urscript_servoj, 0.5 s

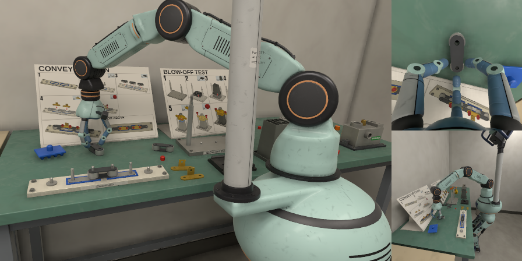R joints -41 56 60 -5 58 -39, 482 429 31, -1 0 -100, 14 99 0, 38, tips 0 -27 146, 23 13 146, -24 13 146. Torso joints 290. Base. Camera -490 492 394, 86 -40 -31, -40 -91 7
servoj([-0.7071, 0.9818, 1.0531, -0.0849, 1.0185, -0.6832])
rq_move(187)
set_thumb([0.000, -0.027, 0.146])
set_index([0.023, 0.013, 0.146])
set_middle([-0.024, 0.013, 0.146])
set_torso([0.290])
set_base([0.000, 0.000, 0.0000])

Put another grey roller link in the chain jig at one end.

servoj([-0.7046, 1.0060, 1.0527, -0.0863, 0.9904, -0.6831])
set_thumb([0.000, -0.028, 0.146])
set_middle([-0.023, 0.013, 0.146])
